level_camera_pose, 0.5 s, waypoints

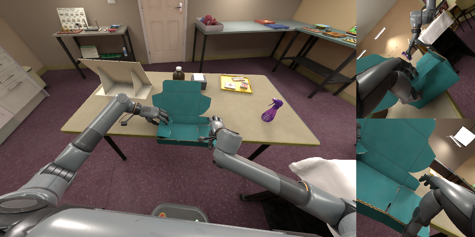R 170 529 359, -4 98 20, 16 -19 97, 96, tips 16 -37 107, 32 130 107, 6 131 108, -21 131 104. L -97 519 425, 40 91 11, -92 39 9, 41, tips 17 -23 123, 27 -81 125, 6 -80 125, -15 -73 121. Base. Head 6 49. Camera 1309, 0 75 66, 100 0 0
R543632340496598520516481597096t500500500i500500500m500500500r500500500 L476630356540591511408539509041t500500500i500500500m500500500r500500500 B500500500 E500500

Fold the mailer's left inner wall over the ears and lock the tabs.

R544636353496598521516480597096t500500499r500499501 L475632357538592510407537508027i500507500m500505500r499499500 E499500
